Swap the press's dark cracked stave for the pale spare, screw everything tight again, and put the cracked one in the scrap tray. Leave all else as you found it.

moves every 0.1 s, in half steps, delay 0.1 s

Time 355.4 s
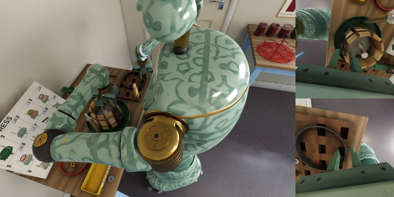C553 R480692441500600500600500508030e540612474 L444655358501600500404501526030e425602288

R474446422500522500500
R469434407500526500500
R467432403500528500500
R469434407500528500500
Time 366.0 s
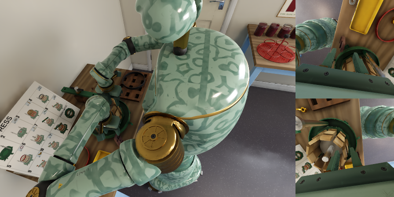C553 R449658365500600500597500477031e470619434 L445662327500600497400501508050e430604258

R557506600500488500500e567510593 L454412531488434499500
R558510607500486500500e583512594 L450406532486430497500
R554520606502486500500e598516587 L449404534486430495500
R548530606502488498500e611520576 L449408534488430495500
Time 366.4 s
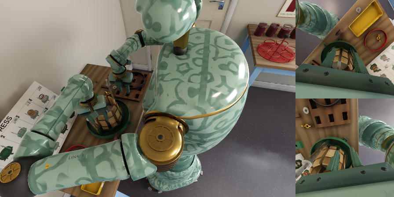C553 R460661387499600499599501486031e488622454 L434642334506599489409501458050e426584268

R544540606502486498500e623522567 L449426534488428495500
R543548603502486500500e628518555 L449454536490430493500
R538552605502486500500e629506547 L447498540493430491500
R536552605502486498500e623488539 L443538544495430490500
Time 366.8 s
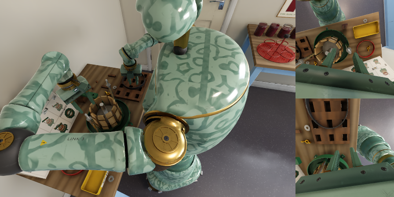C553 R470671411500600499600500496031e516625467 L423632342518598488444500417050e426573277

R537552603502486500500 L441566546495430490500
R537552603502486500500 L441580546497430490500
R537550599500486500500 L443584546499432490500
R533544591500488500500 L447578542499438492500
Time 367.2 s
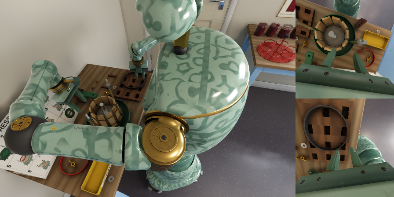C553 R478682433501600500600499506031e537616473 L410647352531595498494500400050e425583289

R525532568502490500500 L460560531500454494500
R515520543500494500500 L474540520502470498500
R509510521500496502500 L487522509502484500500
hold
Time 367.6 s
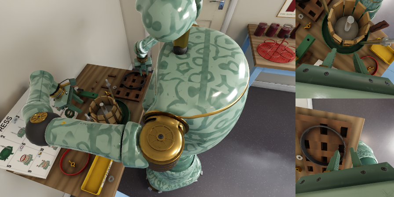C553 R481688444500600500599500511031e543609474 L403656357534594507520500402050e425590295

hold
hold
hold
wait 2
R500498498
